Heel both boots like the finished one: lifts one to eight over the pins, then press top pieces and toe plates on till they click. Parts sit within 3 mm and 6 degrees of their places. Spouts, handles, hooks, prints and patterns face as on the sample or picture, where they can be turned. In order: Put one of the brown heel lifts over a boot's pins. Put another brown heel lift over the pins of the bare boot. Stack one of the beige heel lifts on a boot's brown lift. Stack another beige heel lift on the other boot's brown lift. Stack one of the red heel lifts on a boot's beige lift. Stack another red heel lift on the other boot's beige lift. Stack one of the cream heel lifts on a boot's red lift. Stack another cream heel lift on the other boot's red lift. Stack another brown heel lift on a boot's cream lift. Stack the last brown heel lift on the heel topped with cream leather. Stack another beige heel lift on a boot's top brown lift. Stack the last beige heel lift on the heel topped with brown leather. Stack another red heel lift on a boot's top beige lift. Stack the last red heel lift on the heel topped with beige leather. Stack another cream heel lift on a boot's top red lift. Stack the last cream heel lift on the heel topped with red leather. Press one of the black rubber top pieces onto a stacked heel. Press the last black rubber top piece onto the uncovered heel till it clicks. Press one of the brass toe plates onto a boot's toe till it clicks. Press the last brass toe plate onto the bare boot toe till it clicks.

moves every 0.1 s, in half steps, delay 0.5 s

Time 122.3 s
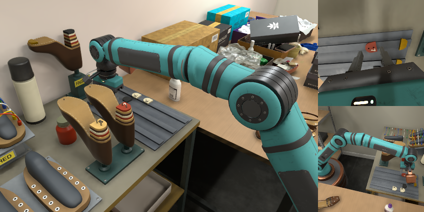C535 R455645455500600500414500551048

R501532497
R501532497
R501526497
R501516497
R501510497500500500480
hold
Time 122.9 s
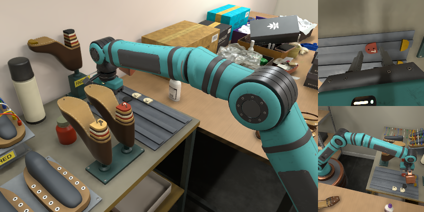C535 R455647455500600500414500551048

hold
hold
R500496500
R500486500
R501470497
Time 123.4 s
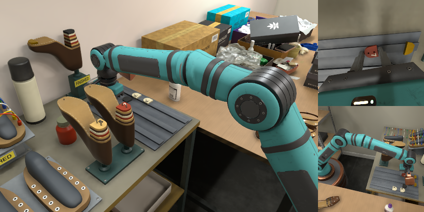C535 R455652455500600500414500551037

R503436497
R502404495
R502370490
R502348484500502500500
R503332472500504500500
R506328460500506500500
R508332444500506500500
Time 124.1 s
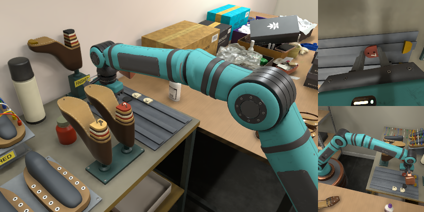C535 R455649455500600500414500551036

R510342428500506500500
R511356406500506500500
R512374383500506500500
R515402360500506500500
R518432343500506500500
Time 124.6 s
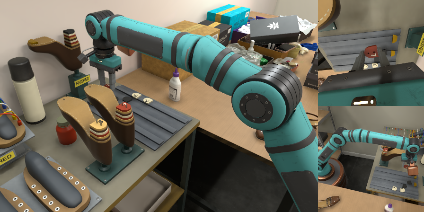C535 R455620452500600500415500553036

R518468334500506500500
R519496330500506500500
R519524332500506500500
R517544337
R517558357498504501500
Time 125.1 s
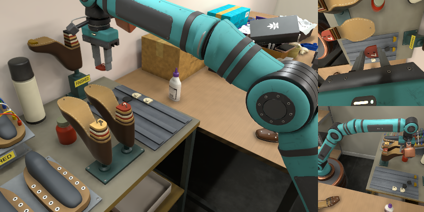C535 R457591430500600500418500557036

R515564380
R511556416
R508544448
R504526474
hold
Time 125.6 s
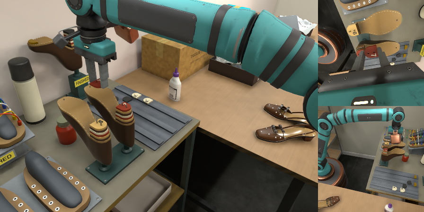C535 R460592400500600501420500560036

hold
hold
hold
hold
hold
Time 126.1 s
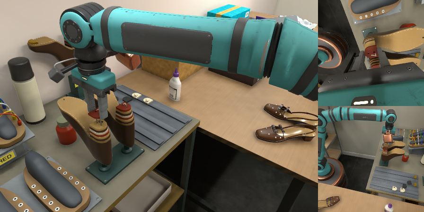C535 R462603384500600500421500561036

hold
R504498500
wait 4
R499506498
R499514498
R499524498
R501528497
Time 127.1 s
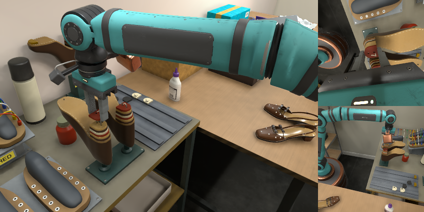C535 R462603383500600500421500561036

R501526497
R501520497
R502512499
hold
hold
R502498499
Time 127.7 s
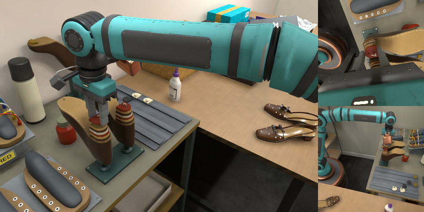C535 R462607383500600500421500561037

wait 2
R502496499500500500513
R502494499
R502484499
R502468499
R502442505
R505420517
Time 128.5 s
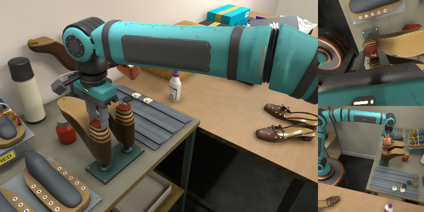C535 R462610383500600500421500561036

R510418552
R516430589500500500497
R522458628
R523484652
R526508663502498499500
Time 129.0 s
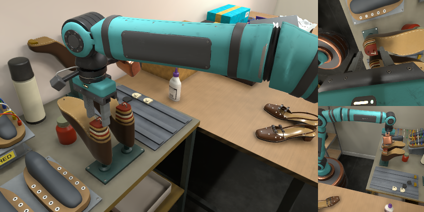C535 R462606383500600500421500561049

R528526667
R529540664
R528550662
R527558659500498500500
R526564657
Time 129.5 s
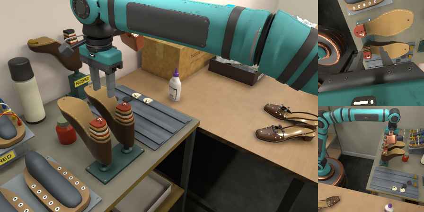C535 R464594401500600500421500561046

R526572653
R524578649
R525584644
R522592639
R523602632
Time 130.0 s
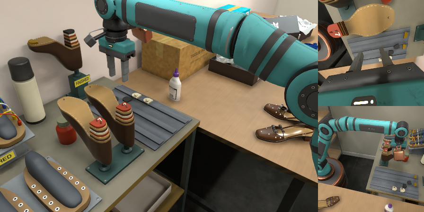C535 R470602435500600500420500560046

R521610622503498501500
R517612597
R513606573
R508584542
R506560524
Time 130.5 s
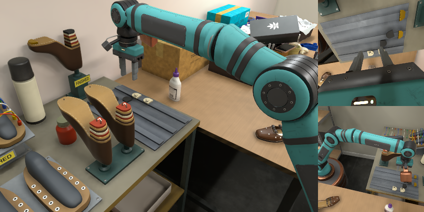C535 R475620468500600499419501559046

R503532507
hold
hold
hold
hold
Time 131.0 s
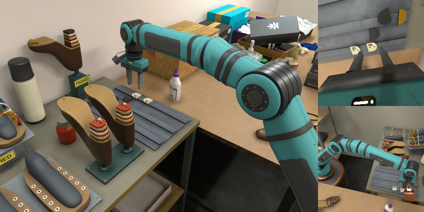C535 R478640484500600500419500559046

hold
hold
hold
R500496496
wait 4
R502502499
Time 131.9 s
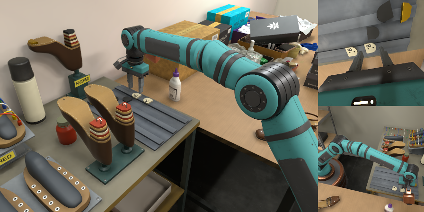C535 R478645486500600500419500559046

R502508499
R502522499
R501532497
R501532497
R501526497
R501514497
R501508497500500500480
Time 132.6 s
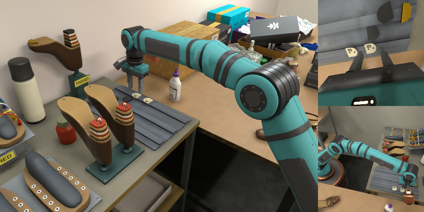C535 R478645486500600500419500559046

hold
hold
hold
R501496497
R501486497
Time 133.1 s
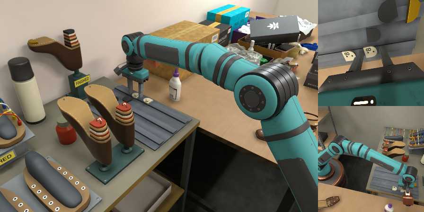C535 R478651486500600500419500559046

R501470497500498500500
R501438488500492500500
R500408476500480500500
R499388454500454500500
R500384436500430500500
R501394428500410500500
R502410425500402500500
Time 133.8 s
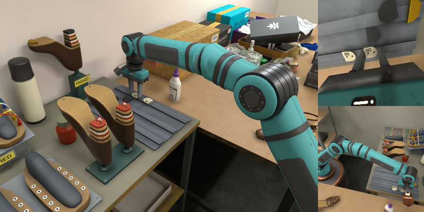C535 R478651485500600500419500559035

R502424425500398500500
R501432423500396500500
R502436420500396500500
R501438419500396500500
R500442417498396501500
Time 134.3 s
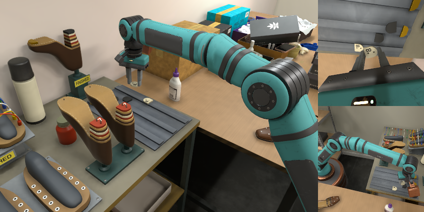C535 R478631477500600500404500529035

R500444417498396501500
R499448415498396501500
R500448412498396501500
R500452410500396500500
R501454410500396500500
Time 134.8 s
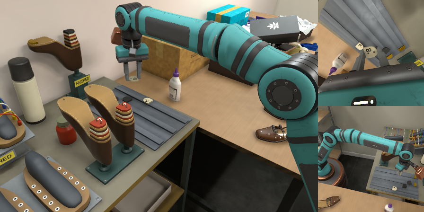C535 R478618462501600500409501458035

R501458408500396500500
R501460408498396501500
R501462408498396501500
R502466405498396501500
R501468394498398501500
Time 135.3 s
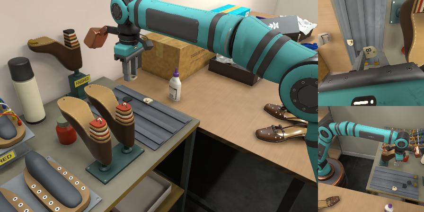C535 R477607443500600500467500406035

R499476384500400500500
R500490382500416500500
R501510388500436500500
R500524417497462499500
R501530449497480499500
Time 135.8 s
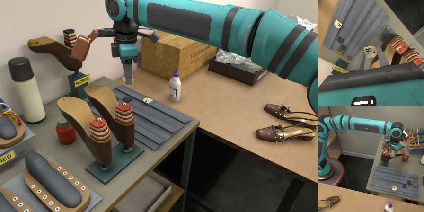C535 R477600427500600500532500405035

R500524476
R500512491500496500500
R503502497
hold
hold
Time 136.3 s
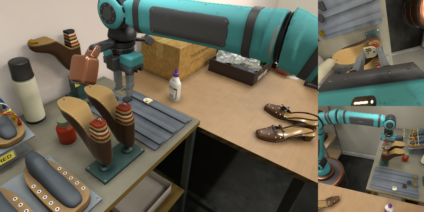C535 R477600404500600500578500437035

hold
hold
hold
hold
hold
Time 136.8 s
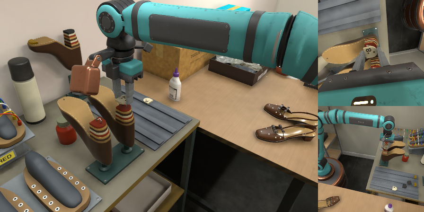C535 R477603403500600500580500439035

R502504499
R502510499
R502518499
R502520499
R502518499
R502514499
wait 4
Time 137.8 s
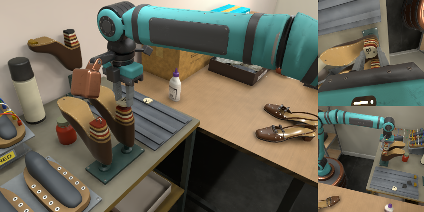C535 R477606403500600500579500439035

R501498497500500500513
R501494497
R501484497
R502472499
R505460511
R508456527
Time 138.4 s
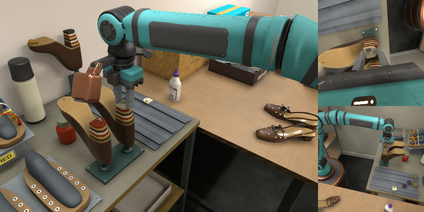C535 R477608403500600500579500439035

R514466562
R520484594500502500500
R525506627
R529526645500504500500
R532540652
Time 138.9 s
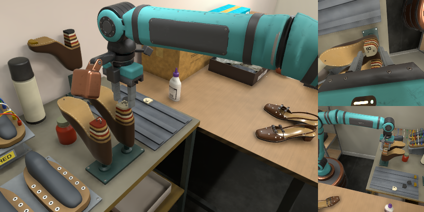C535 R477605403500600500579500439048

R532552652502504499500
R531560648
R529568645502504499500
R529578640
R529588634
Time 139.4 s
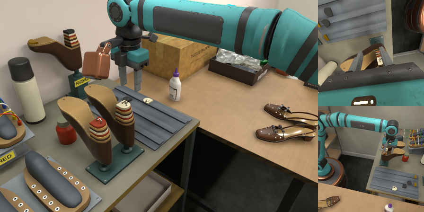C535 R481602422500600499579500438048

R527600624503504501500
R523608610
R518612586
R514604562500502500500
R508582534
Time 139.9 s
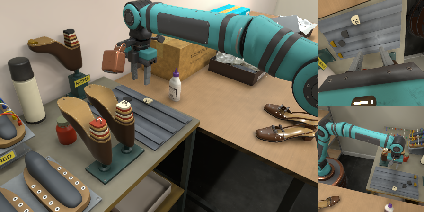C535 R487617455500600499577499437048

R505556515
R504530505
hold
hold
hold
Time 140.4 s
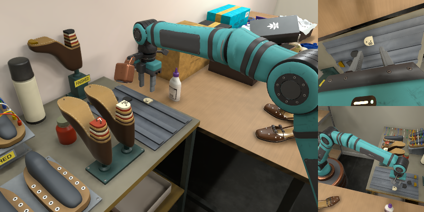C535 R491637474500600500576500435048

hold
R499502498
R499510498
R499522498
R501532497
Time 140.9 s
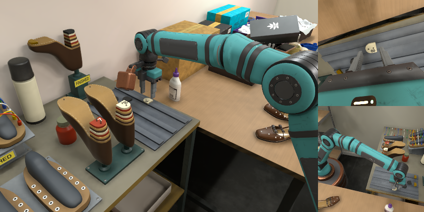C535 R492645476500600500576500435048

R501532497
R501526497
R501516497
R501508497502500499478
hold
hold
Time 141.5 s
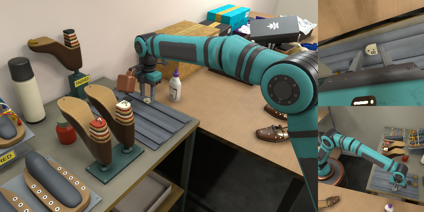C535 R491649476500600500576500435048

hold
R501494497
R501486497
R501470497
R499440494500504500500
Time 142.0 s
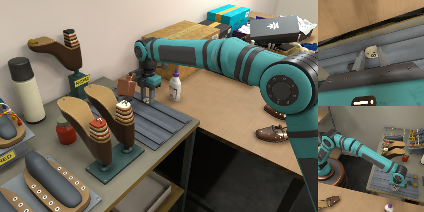C535 R491652476500600500576500435035

R496412486500512500500
R492386466500532500500
R485370447500554500500
R481372432501576502500
R478384425501588502500
R477404423501596502500
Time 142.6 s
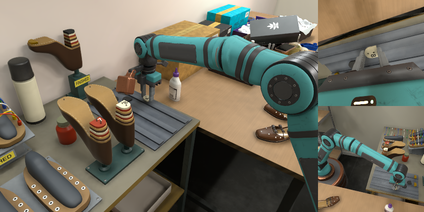C535 R491645475500600500575500433035

R477414418500598500500
R475422415500598500500
R474426413500598500500
R473432409500598500500
R472436407500600500500
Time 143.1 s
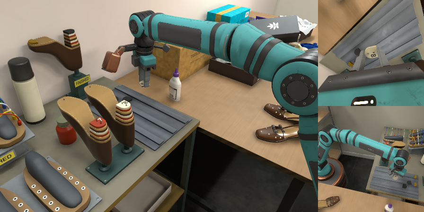C535 R488624465500600500540500408035

R472440403501600502500
R472444403501598502500
R471446401501598502500
R471450399500598500500
R470456397500600500500
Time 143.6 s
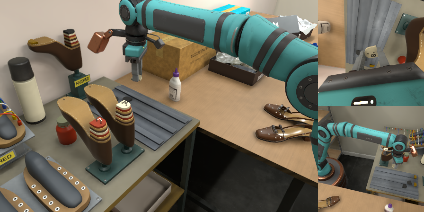C535 R482609448500600500473500404035

R469460396500600500500
R468464394500600500500
R467468392498600501500
R469474391498600501500
R468482387500598500500
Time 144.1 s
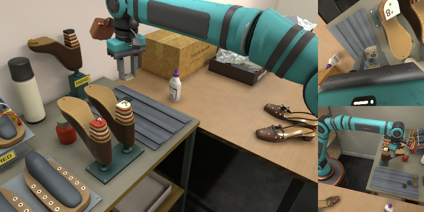C535 R476598427500600500414500449035

R463496377499594498500
R461510368499588498500
R465534382500570500500
R473552405500548500500
R483556442498528501500
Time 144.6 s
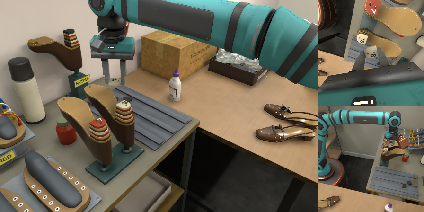C535 R470593408500600500400500510035

R493548468498514501500
R499528487
hold
hold
hold
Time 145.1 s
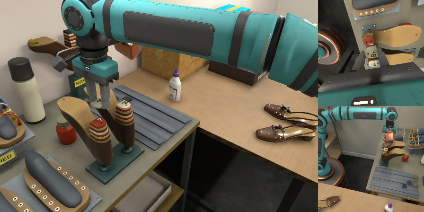C535 R462598386500600501418500557035

R500506500
R500512500
R500520500
R502522499
R501520497
R501516497
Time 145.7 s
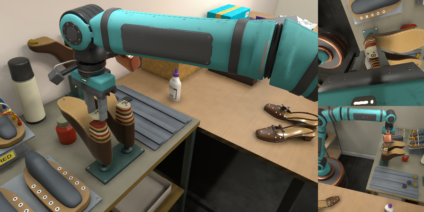C535 R462603383500600500421500561035

hold
R502504499
hold
hold
hold
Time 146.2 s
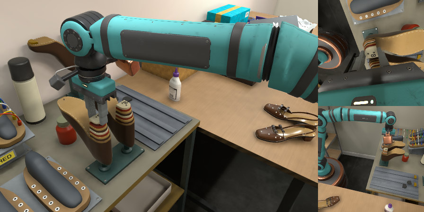C535 R462607383500600500420500561035

hold
hold
R502500499
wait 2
R502498499500500500513
R502496499
R502486499
R503470501
R501444508
R501422522
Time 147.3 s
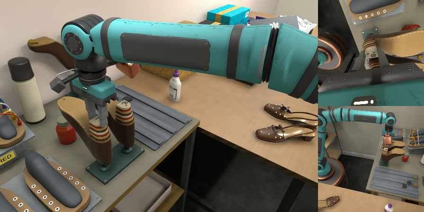C535 R461608383500600500420500561035

R498414554500498500500
R495422592500496500500
R493446628500494500500
R490474651500492500500
R491498662500490500500
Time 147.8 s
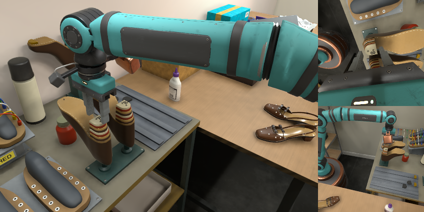C535 R461602384500600500420500561048

R490516664500488500500
R491532662500486500500
R492544659502486499500
R492556655503488501500
R490566651503488501500
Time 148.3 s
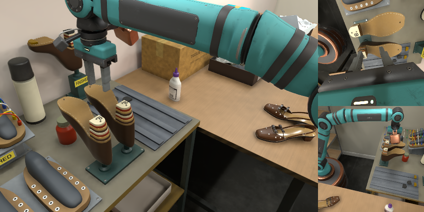C535 R460591405500600500418500558048

R491576646501488502500
R492586639500488500500
R492598630500488500500
R494608621502488499500
R494620605503488501500
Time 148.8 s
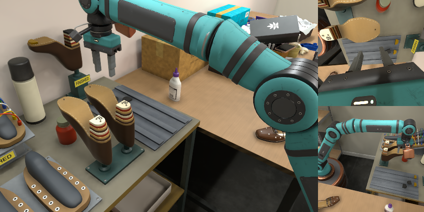C535 R458599437500600500413500550048

R497628591503490501500
R497624567
R498612545500496500500
R499586522
R500560509
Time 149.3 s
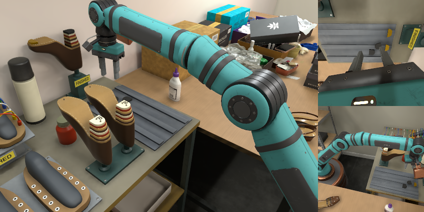C535 R456619465500600499409501542048

R501532502
hold
hold
hold
hold
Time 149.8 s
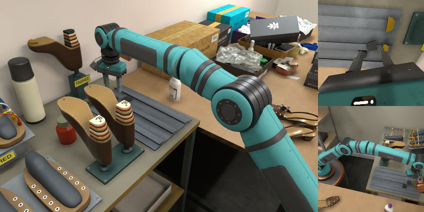C535 R455642477500600499408500539048

hold
hold
R500494496
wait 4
R501502497
R501510497
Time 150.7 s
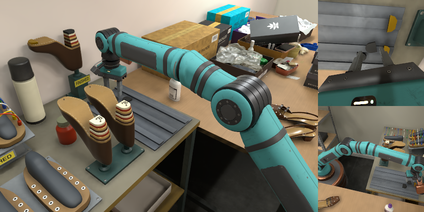C535 R455645477500600499408500539048

R501522497
R501532497
R501532497
R501526497
R501514497
R501508497502498499478
hold
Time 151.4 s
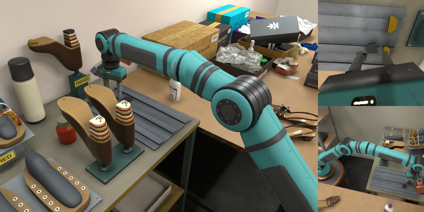C535 R455646477500600499408500539048

hold
R502498499501500502500
R502496499
hold
R501494497
